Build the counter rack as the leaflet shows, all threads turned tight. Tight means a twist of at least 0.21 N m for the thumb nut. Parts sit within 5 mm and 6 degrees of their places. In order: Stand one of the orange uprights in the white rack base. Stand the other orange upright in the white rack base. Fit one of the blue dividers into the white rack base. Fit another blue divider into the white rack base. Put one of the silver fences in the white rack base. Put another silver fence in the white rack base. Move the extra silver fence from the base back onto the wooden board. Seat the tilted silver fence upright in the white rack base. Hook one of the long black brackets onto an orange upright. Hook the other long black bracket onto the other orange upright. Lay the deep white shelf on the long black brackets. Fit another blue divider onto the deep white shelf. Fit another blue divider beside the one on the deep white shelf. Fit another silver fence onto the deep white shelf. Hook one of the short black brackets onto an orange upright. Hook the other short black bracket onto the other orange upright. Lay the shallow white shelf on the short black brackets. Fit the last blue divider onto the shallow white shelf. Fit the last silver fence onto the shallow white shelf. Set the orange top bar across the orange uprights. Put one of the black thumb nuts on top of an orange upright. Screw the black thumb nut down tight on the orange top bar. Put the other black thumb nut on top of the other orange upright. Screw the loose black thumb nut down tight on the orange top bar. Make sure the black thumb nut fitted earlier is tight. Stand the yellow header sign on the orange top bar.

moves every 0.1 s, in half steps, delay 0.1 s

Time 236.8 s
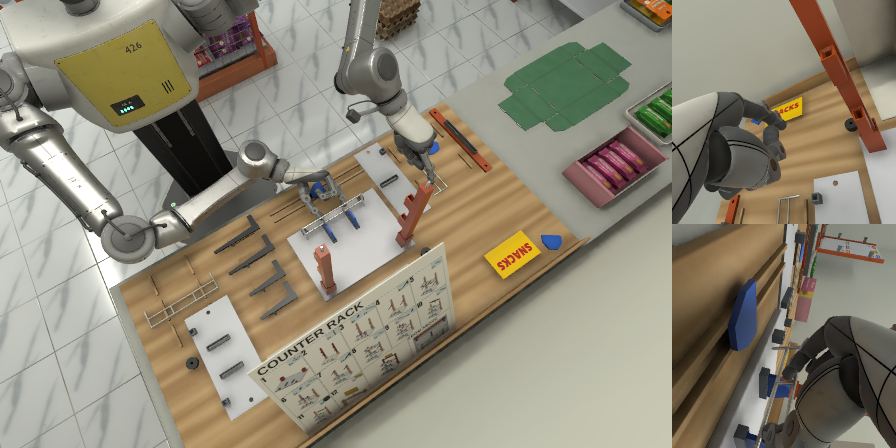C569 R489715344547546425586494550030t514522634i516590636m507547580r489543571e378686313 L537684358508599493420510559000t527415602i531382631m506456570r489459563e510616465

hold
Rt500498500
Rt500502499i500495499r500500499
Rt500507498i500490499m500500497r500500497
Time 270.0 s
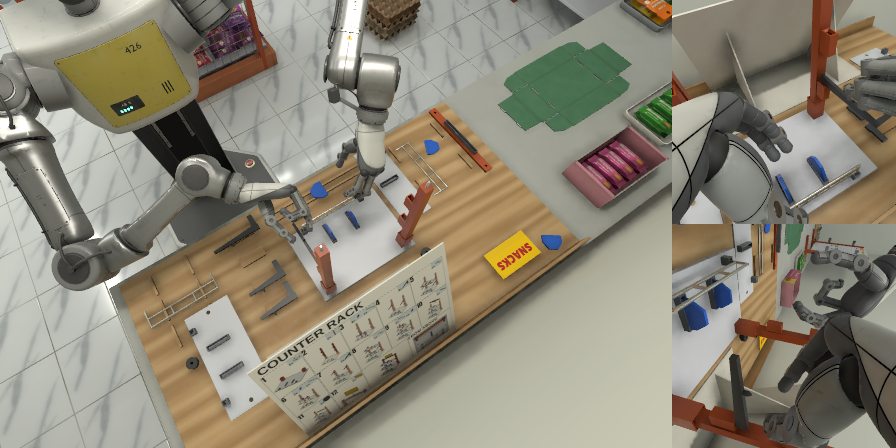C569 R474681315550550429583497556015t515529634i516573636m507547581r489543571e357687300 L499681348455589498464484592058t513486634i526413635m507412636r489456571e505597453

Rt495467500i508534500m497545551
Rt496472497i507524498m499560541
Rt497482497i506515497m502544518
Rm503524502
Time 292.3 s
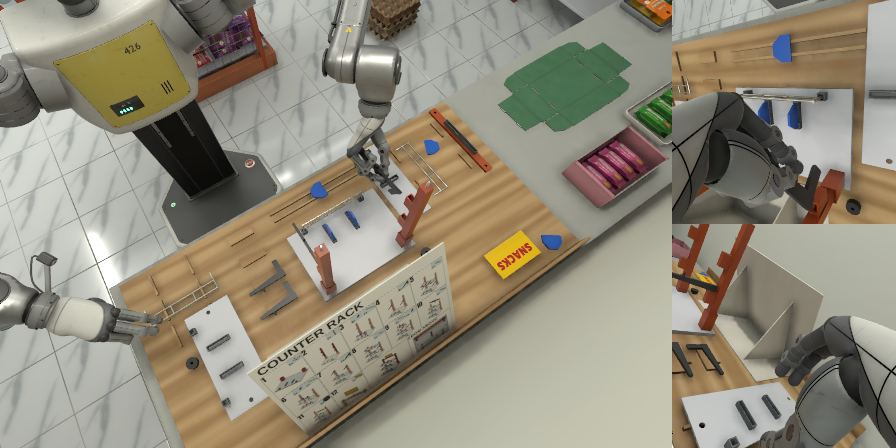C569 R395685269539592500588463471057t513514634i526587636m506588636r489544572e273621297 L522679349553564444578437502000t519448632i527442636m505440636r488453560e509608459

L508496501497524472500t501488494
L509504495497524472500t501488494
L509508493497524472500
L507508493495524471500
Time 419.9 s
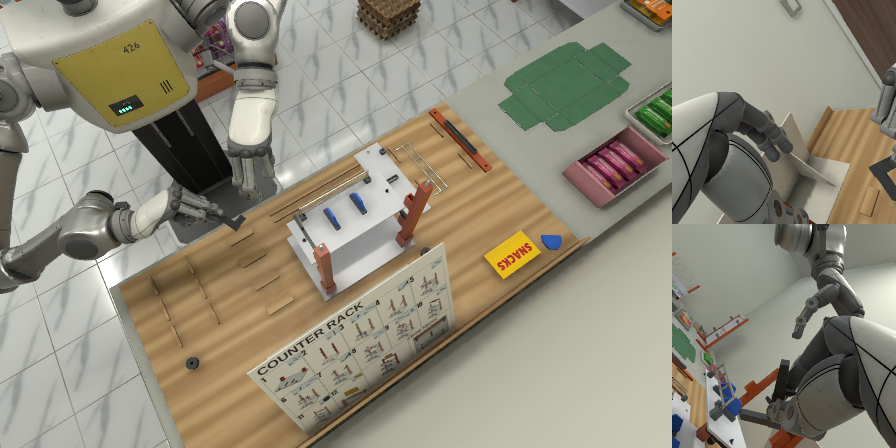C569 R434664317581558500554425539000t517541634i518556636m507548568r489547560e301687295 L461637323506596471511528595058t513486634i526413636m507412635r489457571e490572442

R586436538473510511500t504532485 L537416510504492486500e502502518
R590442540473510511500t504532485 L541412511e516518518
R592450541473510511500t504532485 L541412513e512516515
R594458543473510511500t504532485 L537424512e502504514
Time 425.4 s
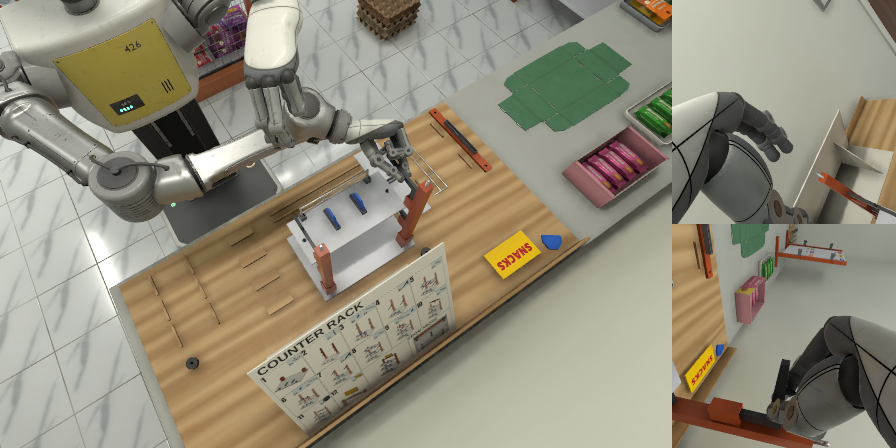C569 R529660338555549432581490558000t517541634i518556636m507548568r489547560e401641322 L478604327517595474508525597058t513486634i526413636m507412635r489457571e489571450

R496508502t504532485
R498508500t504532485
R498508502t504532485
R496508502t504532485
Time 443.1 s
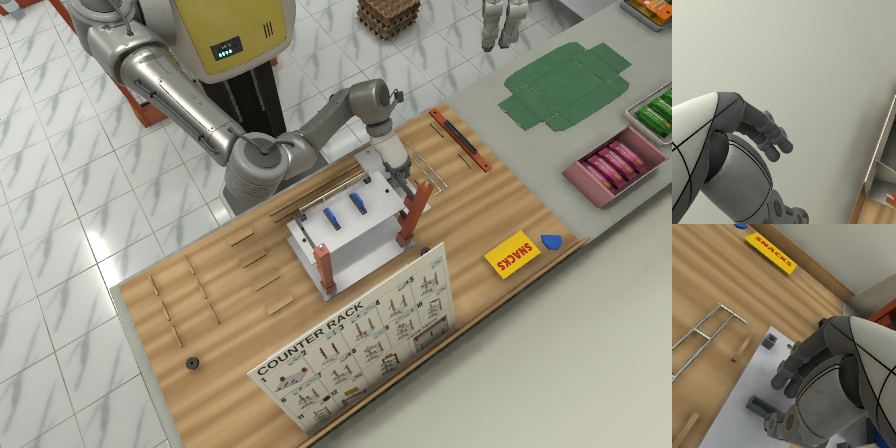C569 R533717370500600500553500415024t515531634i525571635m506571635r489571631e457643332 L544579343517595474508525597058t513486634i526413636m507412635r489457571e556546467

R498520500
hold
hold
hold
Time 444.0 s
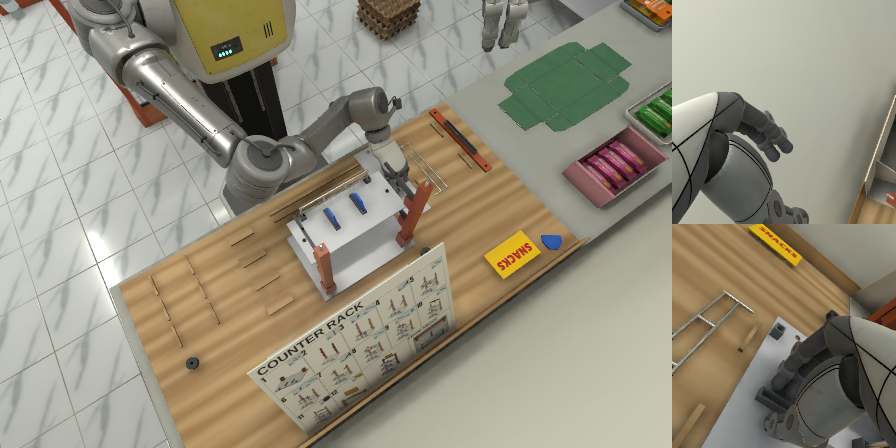C569 R532723370500600500553500415024t515531634i525571635m506571635r489571631e456646333 L544579343517595474508525597058t513486634i526413636m507412635r489457571e556546467

hold
R498500500t500501500i500498500m500499500r500498500
Rt501504500i500495500m500495500r500495500
Ri500495500r500495500
Rt501504500i500494500m500495500r500494500
Rt501503500i500494500m500495500r500494500
Rt500503500i500494499m500495500r500494500
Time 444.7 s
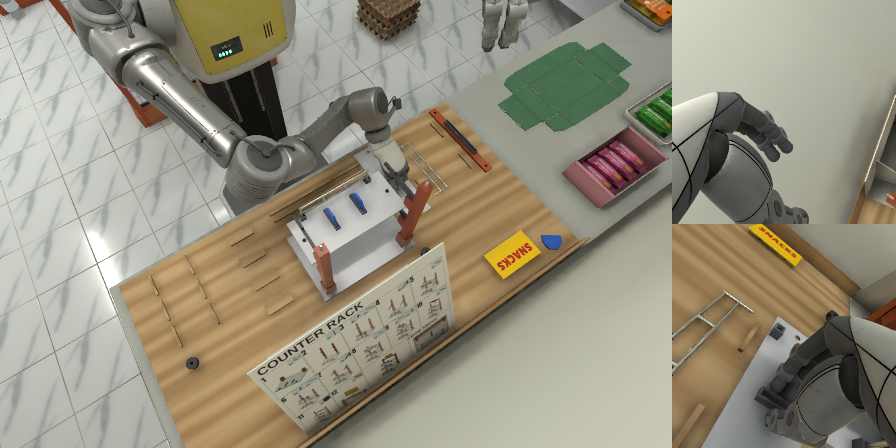C569 R532722370500600500553500415015t516535634i525567636m506566635r489566632e456647333 L544579343517595474508525597058t513486634i526413636m507412635r489457571e556546467

Rt500503500i500493499m500495500r500494500
Rt501504501i500498500m500500499r500500499
Rt501511497i499494498m500497498r500496499
Rt502523491i498487495m500493497r500495498
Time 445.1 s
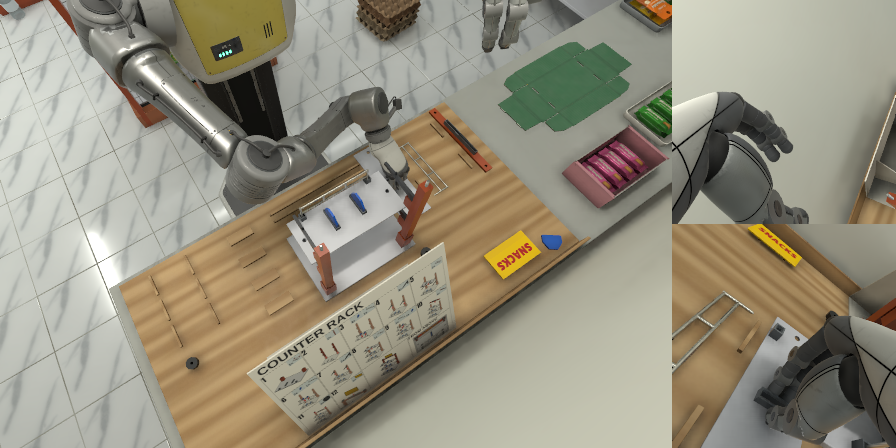C569 R533722370500600500553500415009t516537635i525562636m507562636r489562632e456646333 L544579343517595474508525597058t513486634i526413636m507412635r489457571e556546467

Rt504531484i497481491m499489495r500494498
Rt503530485r500493497
Rt504532485i496480491m499489495
Rt504532485i496482492m500490496r500495498
Rt504532485
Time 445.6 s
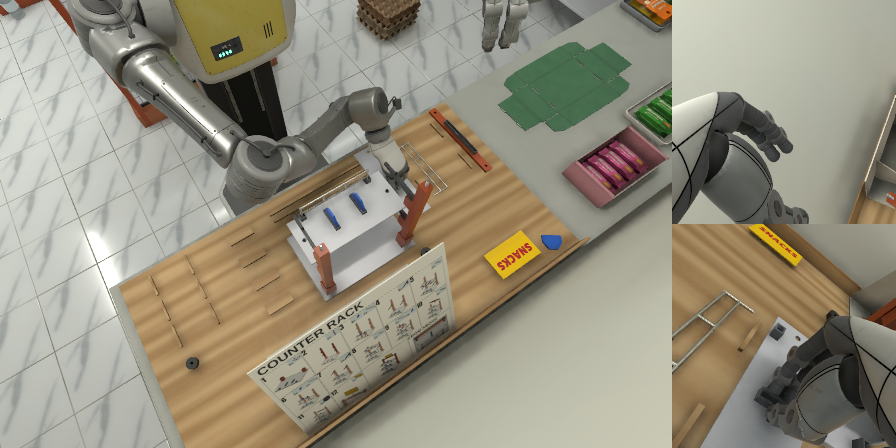C569 R532723370500600500553500415006t517538634i526560635m506561635r489561631e456647333 L544579343517595474508525597058t513486634i526413636m507412635r489457571e556546467

R498496502500498500500t504533485
R498476502500496500500t504533485
R500452502500492500500t504533485i495482492
R500432504500484500500t504533485e497454477
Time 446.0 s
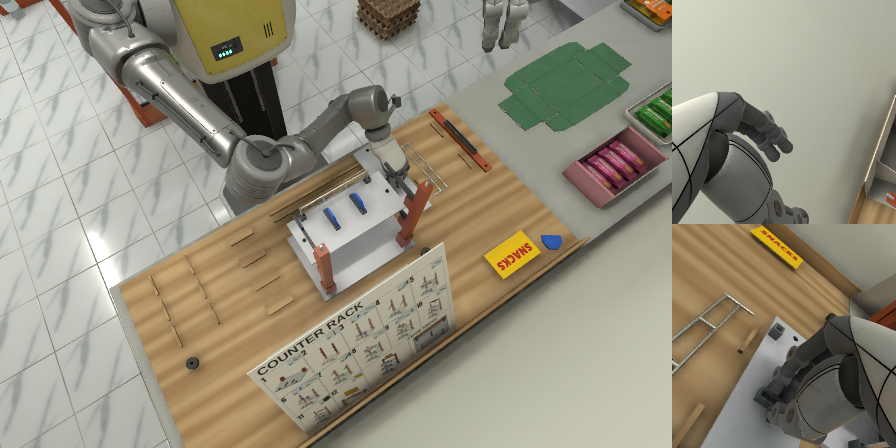C569 R532720371500600500555500417006t517539634i526560635m507561635r489559631e456646332 L544579343517595474508525597058t513486634i526413636m507412635r489457571e556546467

R499420506500474500500t504532485i496481492m499489495r500498500e493442471
R499412506500466500500t503532485i498479491r500500501e491430469
R500406504500464500500t503532486e488428468
R498404504500464500500t503532485i493481491r500497499e482428468
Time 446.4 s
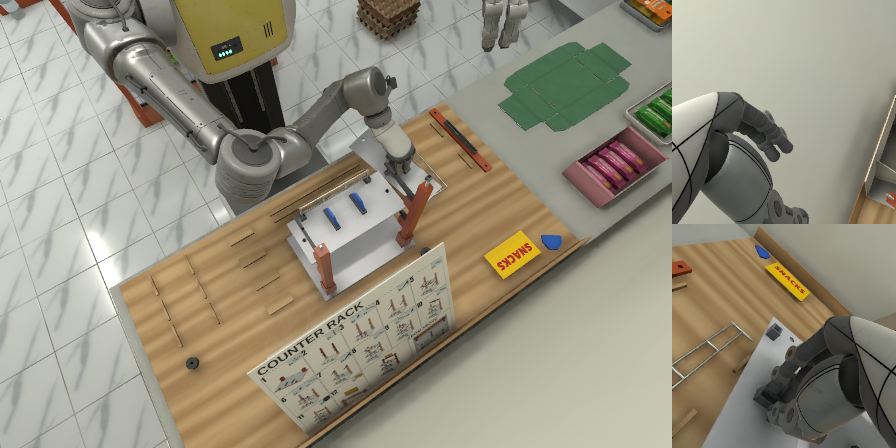C569 R533703371500600500571500429006t517538634i531559635m507562636r489560632e455634327 L544579343517595474508525597058t513486634i526413636m507412635r489457571e556546467

R496402504500462500500t504533485i490484493r500493497e476428467
R494402501500462500500t504534484e471430469
R490404501500462500500t504533485r500499500e467428470
R486404498500464500500t504533485i495480491e463428470
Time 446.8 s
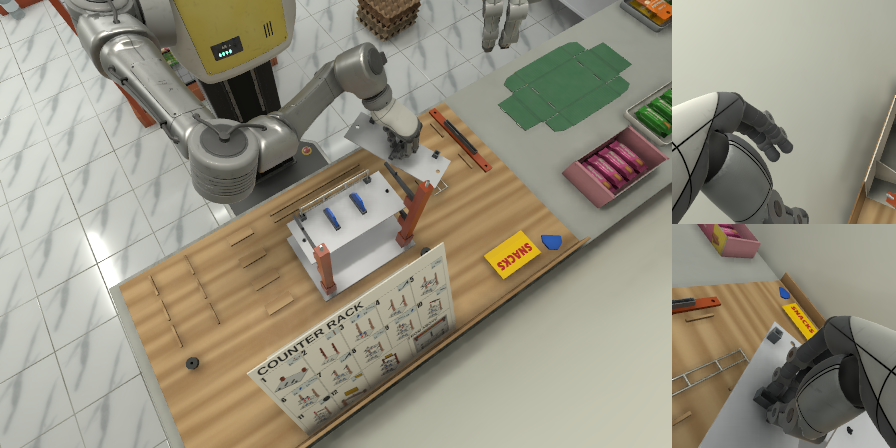C569 R532683372500600499587500451006t517538634i527560636m506561635r488557631e451619320 L544579343517595474508525597058t513486634i526413636m507412635r489457571e556546467

R482406498500464500500t504533485i494481491e459430473 Le500504496
R479406494500462500500t504533485e451430472
R473408491502462500500t504533485e445436474
R466410482502464500500t504533485e437440473
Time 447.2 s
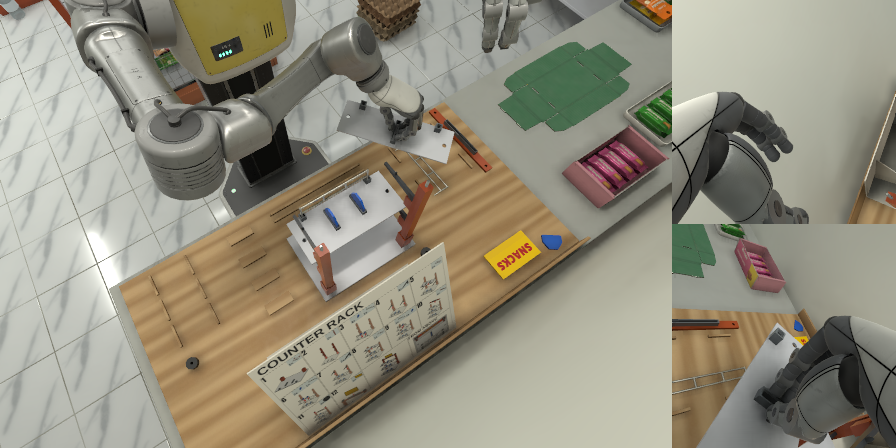C569 R529667371500600499597499474006t517539634i523561636m506561636r488556631e442604315 L544580343517595474508525597058t513486634i526413636m507412635r489457571e556547467

R457418473500464500500t504533485e427444472
R450430458500462500500t504533485e415452470
R446444447500462500500t504533485e405462469
R443462437502464502500t503533485
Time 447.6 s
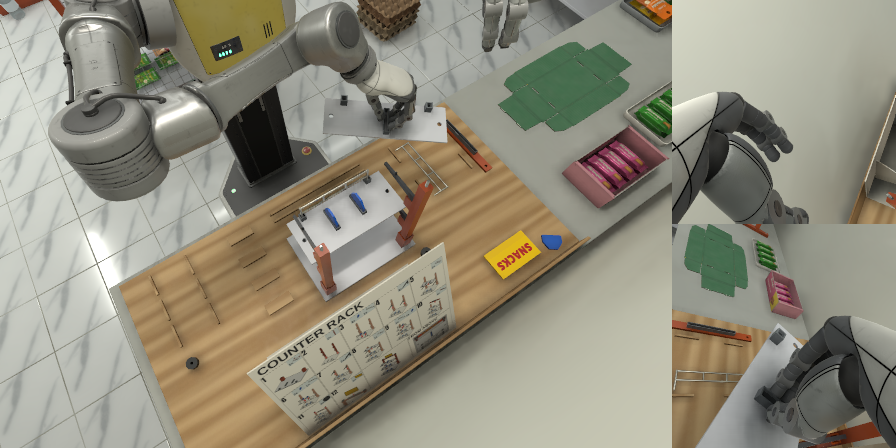C569 R520648364501600499600499505006t517539634i522561636m506561636r488556631e427591309 L544579343517595474508525597058t513486634i526413636m507412635r489457571e556546467

R442476429502464502500t503533485
R442488423500462500500t503533485
R447498421500464500500t503533485
R452506424500466502500t503533485
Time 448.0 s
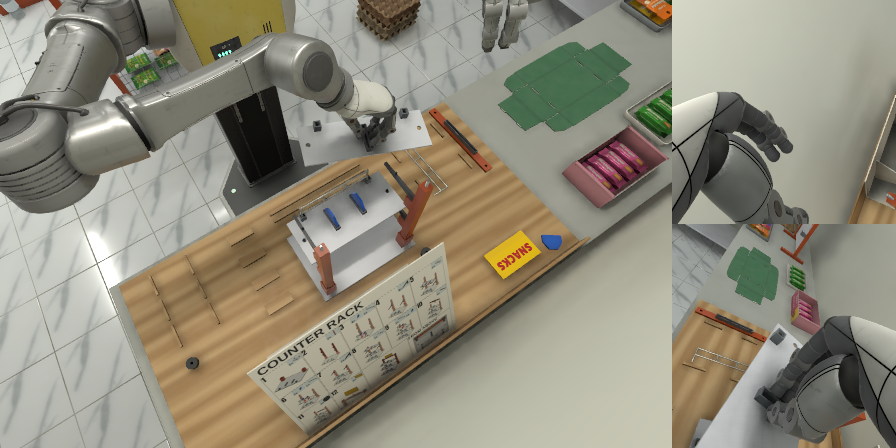C569 R508644350501600499595499532006t517539634i522561636m506561636r488556631e406588303 L544579343517595474508525597058t513486634i526413636m507412635r489457571e556546467

R458514429500468502500t503533485r500500501
R469522434500474502500t503533485
R481528439500482502500t502533485
R494536449t502533485r500499500
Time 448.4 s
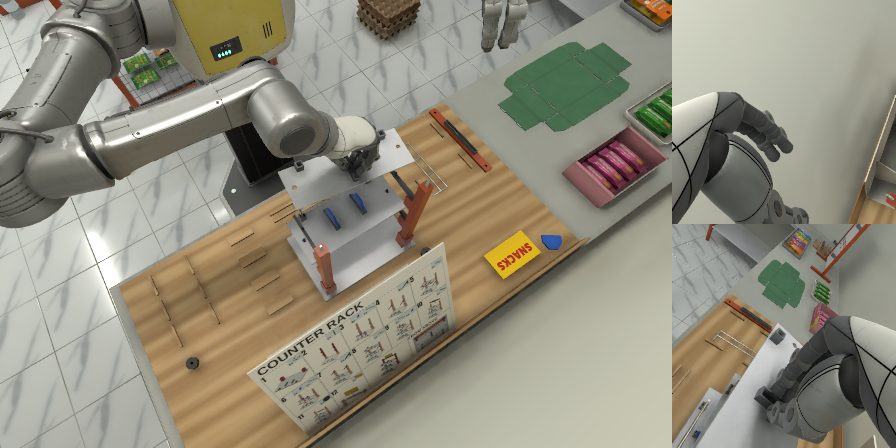C569 R501647337501600499587499550006t517539634i522561636m506561636r489556631e395593301 L544579343517595474508525597058t513486634i526413636m507412635r489457571e556546467

R501540458t502533485
R506534468500500500500t502533485
R504524480t502533484m499489494e510512499
R501510492t502533484e508502501
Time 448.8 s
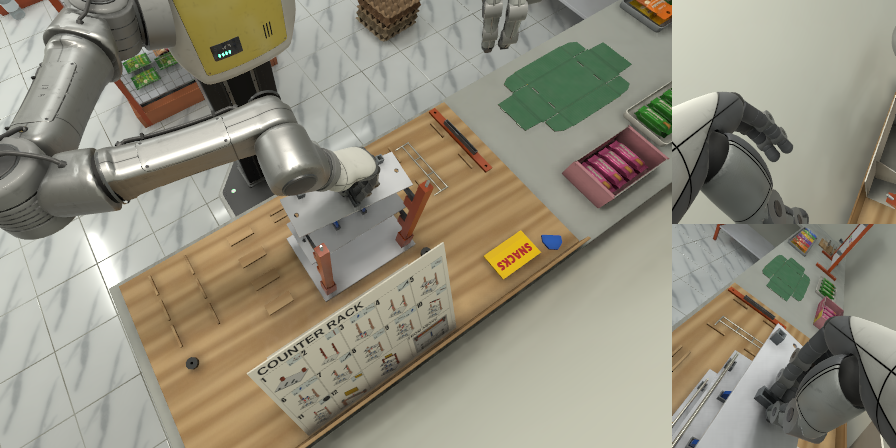C569 R502656326501600500585499553006t517539634i522561636m506561636r488556631e394599299 L544579343517595474508525597058t513486634i526413636m507412635r489457571e556546467

R500500498t502533485e506500501
Rt502533485e508506499
R498498502t501533485
Rt501533484
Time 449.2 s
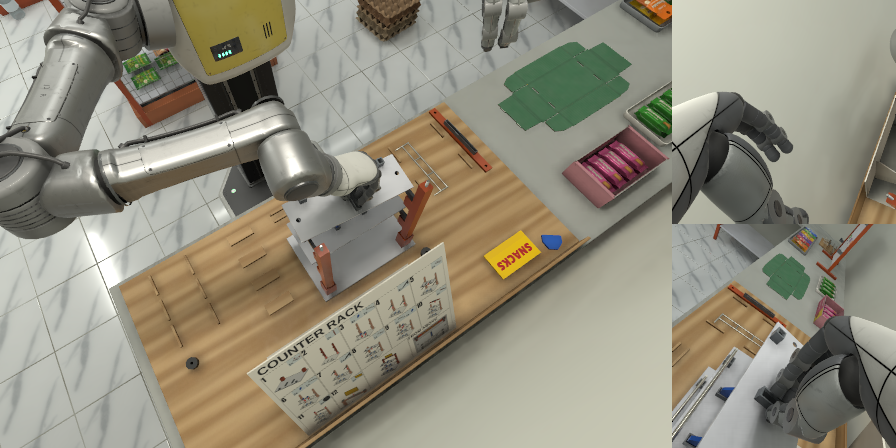C569 R502657326501600500585500553006t517539634i522561636m505560635r488556632e395600299 L544579343517595474508525597058t513486634i526413636m507412635r489457571e556547467

R498498502498500500500t501533484
R496496502497498494500t501533484
R496494504494494485500t501533484
R494494503492494483500t501533485
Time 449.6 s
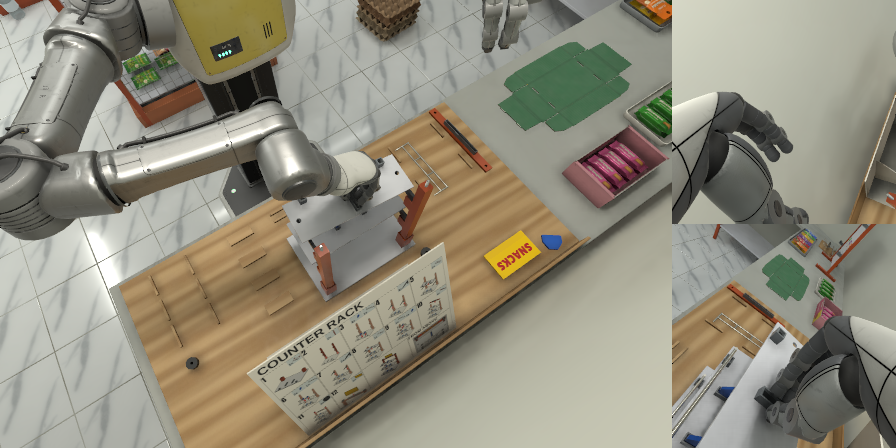C569 R502657325504600498584498554006t517539634i522561636m505560635r488556631e394600299 L544579343517595475508525597058t513486634i526413636m507412635r489457571e556546467

R494496503492494483500t500532485
Rt500532485
Rt500532485
Rt500532485
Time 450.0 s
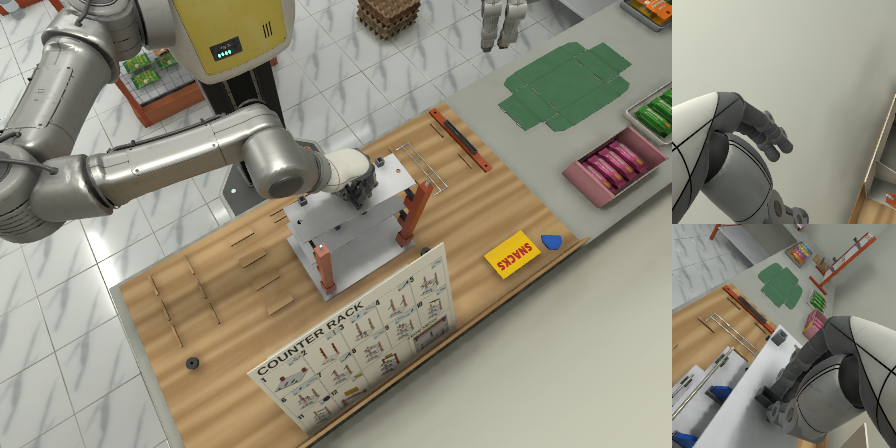C569 R502656326514599494581492557006t517539634i522561636m505560635r488555631e389602299 L544579343517595474508525597058t513486634i526413636m507412635r489457571e556546467

Rt500532485
Rt499532485
Rt499532485
R496500504500496498500t499532485
R496506504503492494500t499532485
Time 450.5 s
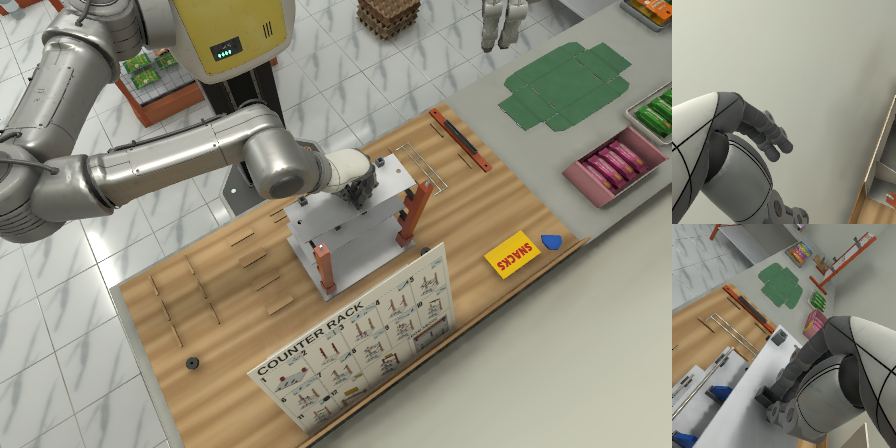C569 R502656326513599494582492557006t517539634i522561636m505560635r488555631e389602299 L544579343517595475508524597058t513486634i526413636m507412635r489457571e556546467

R496506502505492494500t499532485
R498502500t499532485
Rt498532485
Rt498532485
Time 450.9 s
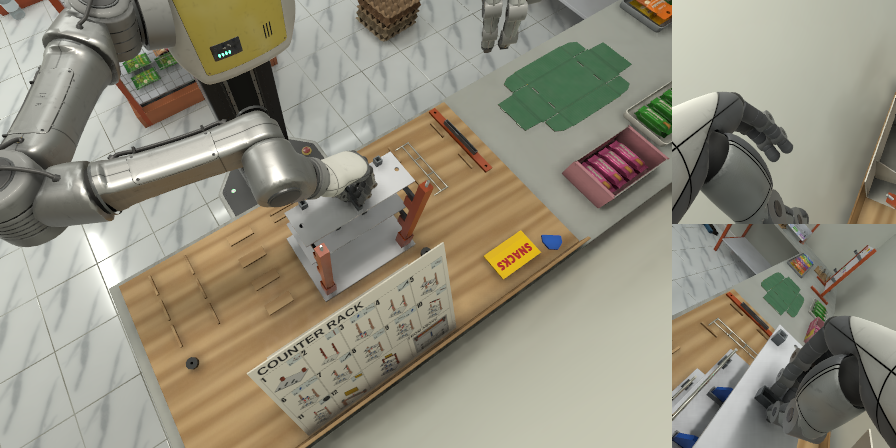C569 R502658326517599497578489561006t517539634i522561636m505560635r488555631e388605298 L544579343517595475508524597058t513486634i526413636m507412635r489457571e556546467

Rt498532485
Rt498532485
Rt498532485
R498500502t497532485
R498504502498500502500t497532485
R498508502t497532485r500501501
R500506502t497532485
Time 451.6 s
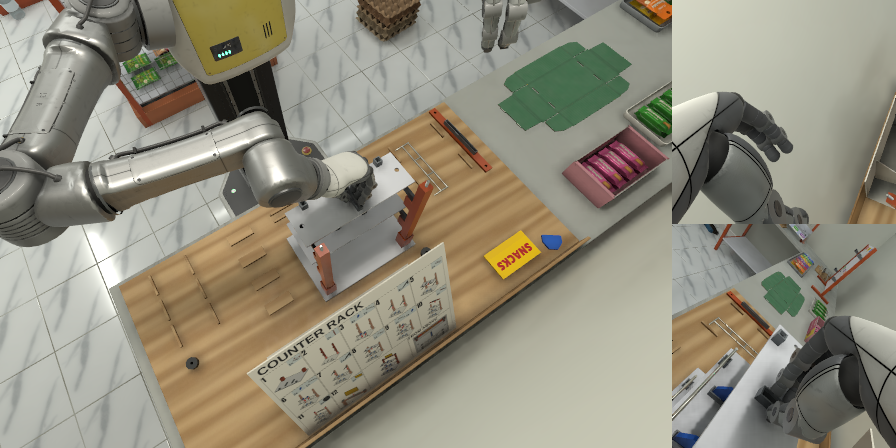C569 R502659326516599496579490561006t517539634i522561636m505560635r488555631e389605298 L544579343517595475508524597058t513486634i526413636m507412635r489457571e556546467

R500506500t497532485
R500506500t497532485
R498506500t496532485
R498504500t496532485m501490495
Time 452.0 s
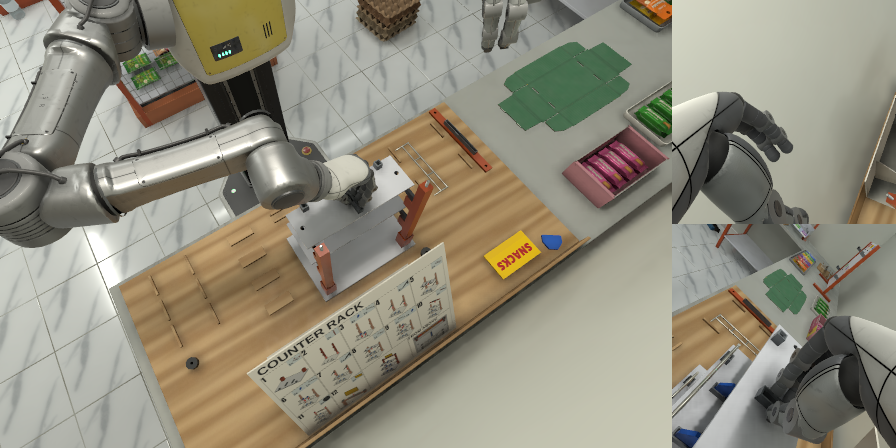C569 R502661325516599496579490561006t517539634i522561636m505560635r488556632e389606298 L544579343517595475508524597058t513486634i526413636m507412635r489457571e556546467

Rt496532484
Rt496532485
Rt496532485
Rt496532485
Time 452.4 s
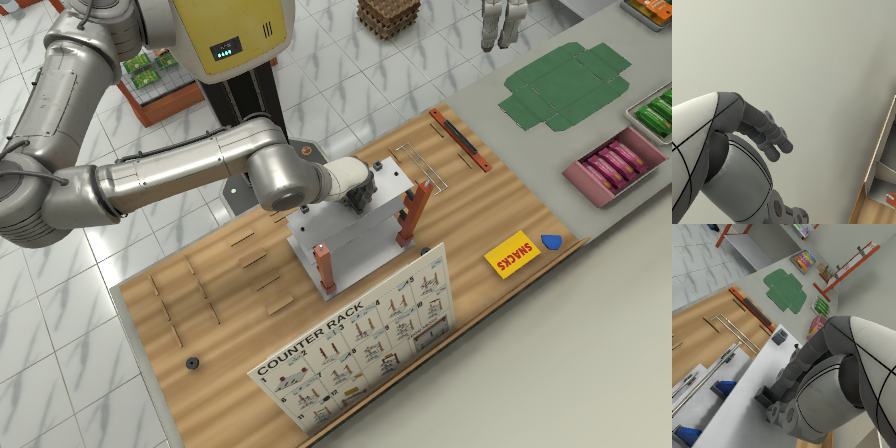C569 R502662325516599496579490561006t517539634i522561636m507560635r489556632e389607298 L544579343517595474508525597058t513486634i526413636m507412635r489457571e556546467

Rt496532485
R498498502t496532485
R498500504t495532485
Rt495532485
Rt495532485
Rt495532485
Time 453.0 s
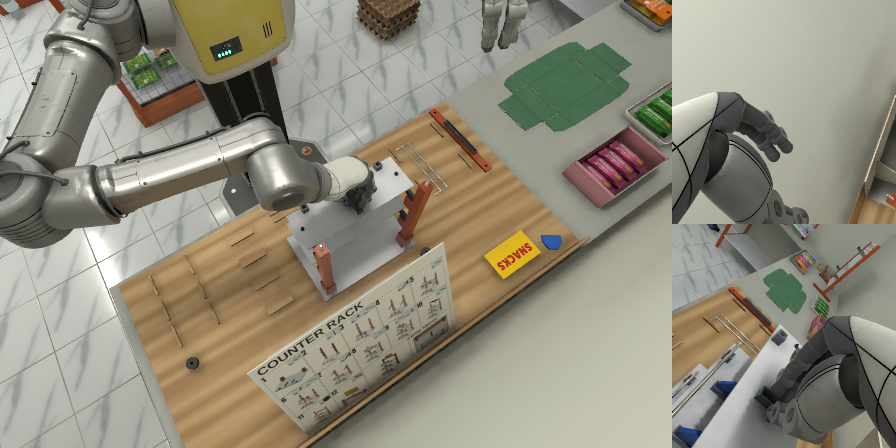C569 R502662325516599496579490561006t517539634i522561636m507560635r489556632e389607298 L544579343517595475508524597058t513486634i526413636m507412635r489457571e556546467

Rt495532485
Rt495532485
R500500502t496517494i500489496m499495498
Rt500501500i500499500m500499500r500499500
Rt500499500i500501500m500501500r500501500
Ri499501500r500502500
Rt500500499m500501499
Rt500499500i499501500m500501500r500502500
